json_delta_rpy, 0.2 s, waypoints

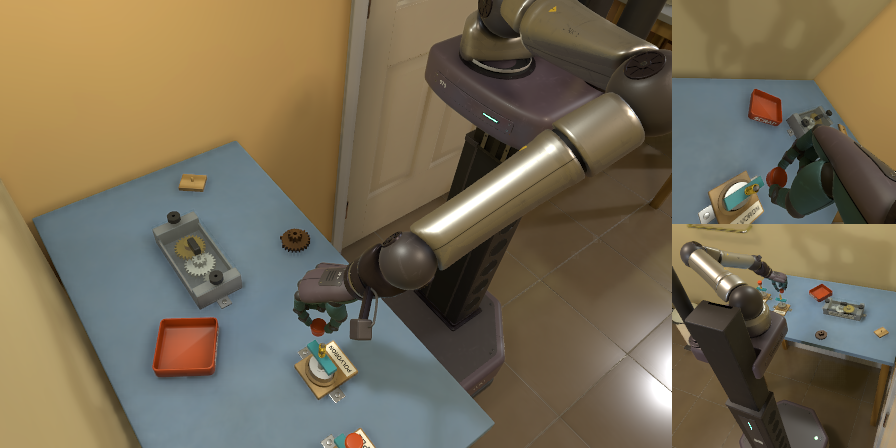R 554 152 153, 0 0 -100, 55 -84 0, 11, tips 15 28 124, 16 63 125, 6 45 63, -10 43 56, -22 42 51. Base. Camera 834 506 899, -43 -51 -74, -80 59 6

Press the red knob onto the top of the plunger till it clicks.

{"arm": {"position": {"x": 1.6, "y": 19.1, "z": -7.8}, "rotation": {"roll": 0.1, "pitch": 0.0, "yaw": 1.9}, "grip": 0.00, "thumb": {"thumb_x": 2.0, "thumb_y": 17.0, "thumb_z": -4.8}, "index": {"index_x": 2.2, "index_y": -16.4, "index_z": -5.5}, "middle": {"middle_x": 0.0, "middle_y": 0.0, "middle_z": -0.1}, "ring": {"ring_x": 0.2, "ring_y": -0.5, "ring_z": 0.1}, "little": {"little_x": 0.6, "little_y": -0.7, "little_z": 0.2}}, "base": {"forward": -0.2, "left": 0.0, "turn_left": 0.0}}
